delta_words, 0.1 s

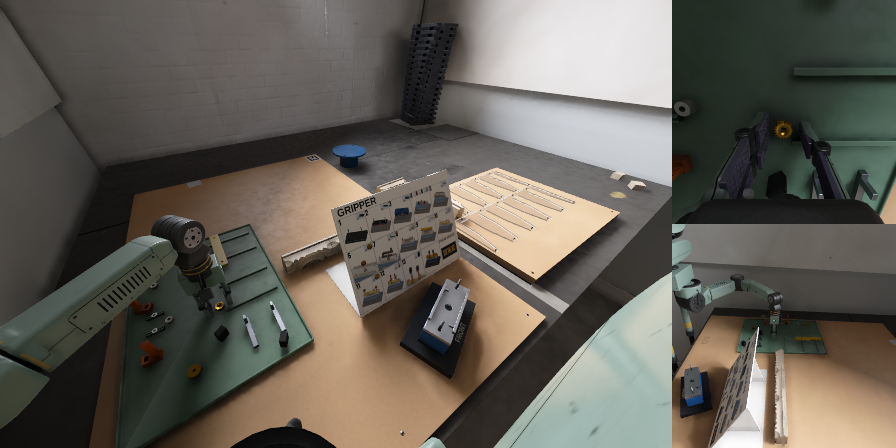R -315 548 352, 0 100 0, 84 0 54, 39. Base. Camera 576, 0 62 79, 100 0 0

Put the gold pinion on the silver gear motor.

R down 2 tipaway 0
